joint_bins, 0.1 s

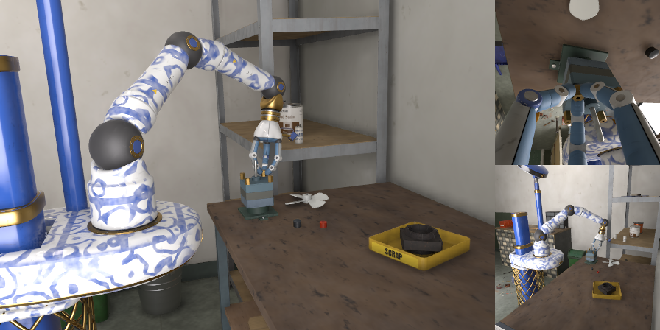R joints -53 48 -29 74 18 79 130, 461 285 119, -21 -20 -96, -26 -93 25, 8, tips 0 -11 145, 10 7 147, -12 7 147. Torso joints 514. Base. Camera 118 -959 420, 22 95 -21, 97 -24 -5

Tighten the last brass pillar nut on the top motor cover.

128 128 128 128 128 128 127 12 128 127 127 131 129 129 125 130 129 128 128 128 128
